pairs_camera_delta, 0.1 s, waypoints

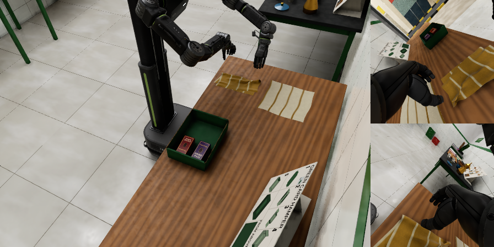R 249 -409 1830, 7 66 75, 49 -68 55, 44, tips 12 11 105, 17 68 105, 3 68 105, -11 68 102, -23 69 92. L 418 -346 1760, 7 66 75, 43 -70 57, 44, tips 12 -11 105, 18 -68 105, 3 -67 105, -11 -67 103, -23 -70 92. Base. Camera 2075, -7 -66 -75

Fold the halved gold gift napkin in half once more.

R: position x=+0 y=+0 z=+1 rotation rx=-0.1 ry=-0.1 rz=-0.4 grip=-1 thumb thumb_x=+0 thumb_y=+0 thumb_z=+0 index index_x=+0 index_y=+0 index_z=+0 middle middle_x=+0 middle_y=+0 middle_z=-1 ring ring_x=+0 ring_y=+0 ring_z=+0 | L: position x=-2 y=+4 z=+5 rotation rx=+0.2 ry=-0.4 rz=-0.7 grip=-1 thumb thumb_x=+0 thumb_y=+0 thumb_z=+0 index index_x=+0 index_y=+1 index_z=+1 middle middle_x=+0 middle_y=+0 middle_z=+0 ring ring_x=+0 ring_y=+0 ring_z=+0 little little_x=+0 little_y=+0 little_z=+0 | base forward=+0 left=+0 turn_left=+0.0
